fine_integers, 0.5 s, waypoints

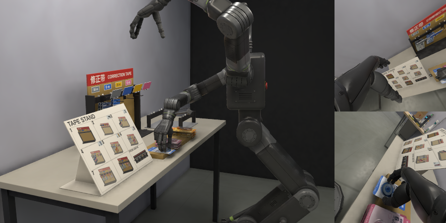R 362 144 36, 0 0 -100, 19 98 0, 47, tips 15 14 125, 24 76 126, 6 76 126, -10 40 66, -21 39 60. L 370 366 567, 0 0 -100, -100 0 0, 96, tips 15 12 123, 21 -106 124, 4 -106 125, -13 -107 122, -28 -104 102. Base. Camera -78 1749 542, 26 -95 -19, -97 -26 -1
36217,14429,3584,-2984,-31237,-61,4703,1486,1441,12463,2411,7648,12551,618,7638,12578,-988,4007,6607,-2131,3891,5978,36976,36554,56687,22192,-22178,25,9600,1501,1197,12309,2111,-10565,12424,400,-10618,12530,-1256,-10691,12154,-2816,-10436,10223,0,0,0

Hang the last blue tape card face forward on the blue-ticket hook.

36272,14417,4791,-2984,-31238,-59,2935,1718,4188,11838,2284,6230,12255,623,6216,12158,-983,4002,6077,-1988,3896,5444,36985,36538,56686,22197,-22183,22,9600,1500,1197,12309,2112,-10565,12424,400,-10618,12530,-1257,-10691,12154,-2817,-10436,10223,13,4,-2
